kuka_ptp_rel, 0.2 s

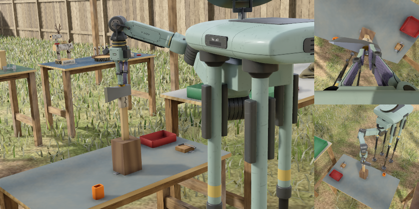R joints 13 113 -80 64 -72 108 17, 770 222 423, 0 0 -100, 63 -78 0, 10. Torso joints 618. Base. Camera -1097 818 784, 90 -37 -24, -39 -92 -4

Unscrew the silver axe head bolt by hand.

PTP_REL {A1 -0.06, A2 -1.02, A3 1.62, A4 0.20, A5 -1.52, A6 1.06, A7 -23.57}
GRIP(0.0)
